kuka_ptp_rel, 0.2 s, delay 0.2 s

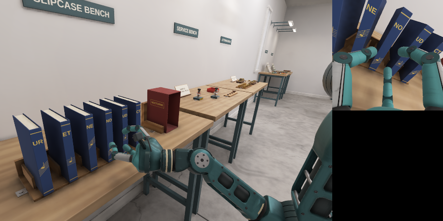R joints 10 -3 122 47 -39 50, 578 -72 105, 92 -39 0, -39 -92 0, 47, tips 0 -32 153, 27 16 152, -27 16 152. Torso joints 580. Base. Camera 336 354 377, 23 -92 -32, -97 -26 5

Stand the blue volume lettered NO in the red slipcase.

PTP_REL {A1 1.22, A2 2.89, A3 -3.66, A4 2.17, A5 -0.31, A6 -2.06}
GRIP(46.9)
